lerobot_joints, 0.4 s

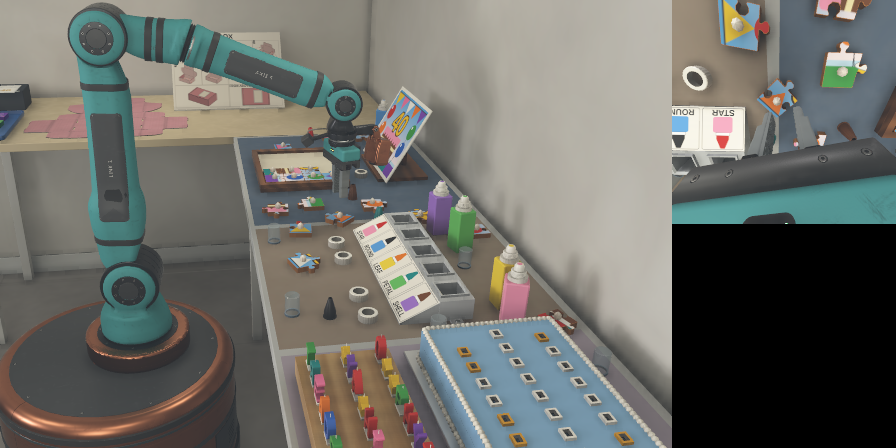R joints 27 -5 116 0 69 -19, 522 -238 80, 0 1 -100, 16 99 1, 27. Base. Camera -400 -1533 710, 52 74 -41, 82 -57 2
{"j1.pos": 27.4, "j2.pos": -5.5, "j3.pos": 116.2, "j4.pos": 0.4, "j5.pos": 69.3, "j6.pos": -18.5, "grip.pos": 24, "forward.pos": 0.0, "left.pos": 0.0, "turn_left.pos": 0.0}

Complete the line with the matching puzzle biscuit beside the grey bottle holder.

{"j1.pos": 28.5, "j2.pos": -4.9, "j3.pos": 117.2, "j4.pos": -0.1, "j5.pos": 67.6, "j6.pos": -19.6, "grip.pos": 24, "forward.pos": -0.1, "left.pos": 0.2, "turn_left.pos": 0.0}
